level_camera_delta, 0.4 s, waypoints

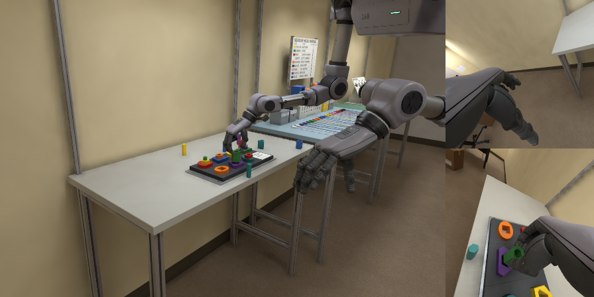R 64 398 1214, -1 100 -1, -94 -1 -34, 25, tips 15 25 124, 22 66 126, 5 66 125, -12 42 56, -28 40 51. L 220 266 587, -11 99 -7, 99 11 13, 96, tips 15 12 123, 26 -105 124, 5 -106 125, -16 -106 122, -40 -102 103. Base. Camera 1340, 1 31 95, 100 -2 0

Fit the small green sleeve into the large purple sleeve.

R501511500500500500485t503527490i499485495m500487495r500499501l500500500 B500500500
